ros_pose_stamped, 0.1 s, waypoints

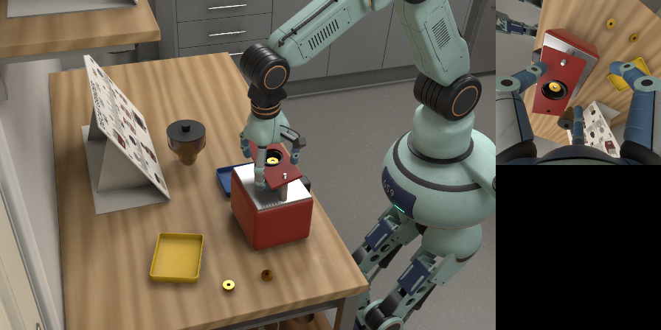R 465 42 241, -10 -6 -99, 99 -12 -9, 104, tips 0 -60 146, 52 30 147, -52 30 147. Base. Camera 895 928 1002, -31 -73 -61, -92 38 2
pose: {position: {x: 0.4652, y: 0.0423, z: 0.2409}, orientation: {x: -0.746, y: -0.663, z: 0.059, w: 0.010}}
gripper: {position: 0.1035}
thumb: {thumb_x: 0.0000, thumb_y: -0.0596, thumb_z: 0.1465}
index: {index_x: 0.0517, index_y: 0.0298, index_z: 0.1466}
middle: {middle_x: -0.0520, middle_y: 0.0299, middle_z: 0.1467}
base: {forward: 0.0000, left: 0.0000, turn_left: 0.000}

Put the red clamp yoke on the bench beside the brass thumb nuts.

pose: {position: {x: 0.4485, y: 0.0395, z: 0.2388}, orientation: {x: -0.944, y: -0.315, z: 0.094, w: -0.020}}
gripper: {position: 0.1036}
thumb: {thumb_x: 0.0000, thumb_y: -0.0594, thumb_z: 0.1464}
index: {index_x: 0.0518, index_y: 0.0296, index_z: 0.1465}
middle: {middle_x: -0.0517, middle_y: 0.0294, middle_z: 0.1462}
base: {forward: -0.0002, left: 0.0000, turn_left: 0.000}
